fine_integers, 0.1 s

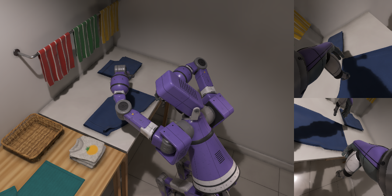R 402 -57 933, -12 2 -99, 96 -25 -12, 60, tips 15 9 124, 21 84 125, 4 84 125, -12 85 122. L 692 6 937, 0 0 -100, -66 75 0, 60, tips 15 -9 124, 21 -84 125, 4 -84 125, -13 -84 122. Base. Camera -331 805 2032, 51 -51 -69, -67 -74 5
40154,-5663,93287,-24098,-18649,1294,5998,1484,921,12425,2128,8414,12506,381,8424,12510,-1234,8456,12188,69215,644,93673,-10994,29423,-35,5992,1475,-931,12426,2117,-8408,12539,397,-8438,12536,-1286,-8431,12151,0,0,0

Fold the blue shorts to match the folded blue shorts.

43646,-6224,92882,-24745,-18132,1005,6004,1492,898,12425,2129,8333,12506,385,8371,12511,-1228,8400,12190,70090,-397,92573,-10865,29470,-36,6017,1484,-888,12425,2110,-8338,12539,398,-8453,12539,-1284,-8402,12152,7,-15,0
